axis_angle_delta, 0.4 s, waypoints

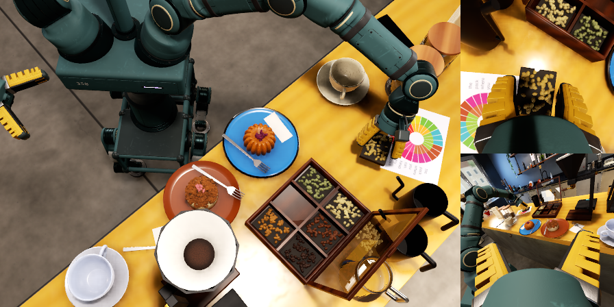R 435 -49 269, 16 97 -19, 96 -20 -21, 87. L 400 710 74, 43 -16 -89, -35 -94 0, 60. Camera 798 357 1002, -36 -1 -93, -6 100 1

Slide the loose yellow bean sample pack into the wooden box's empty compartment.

right position: 0.0 0.0 0.0; gripper: 8.7
left position: 5.4 -6.9 1.4; rotation: 0.01 0.03 1.00 25.5; gripper: 5.2
